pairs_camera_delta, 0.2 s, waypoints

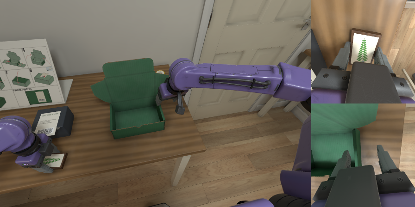R 45 -16 626, -19 34 92, 94 -22 27, 64. L -386 213 548, 0 65 76, 5 76 -65, 58. Base. Camera 570, 0 -65 -76

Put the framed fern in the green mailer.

R: position x=+0 y=+0 z=+0 | L: position x=+2 y=-20 z=-21 rotation rx=+0.0 ry=-0.3 rz=-0.4 grip=-3 | base forward=+0 left=+0 turn_left=+0.0
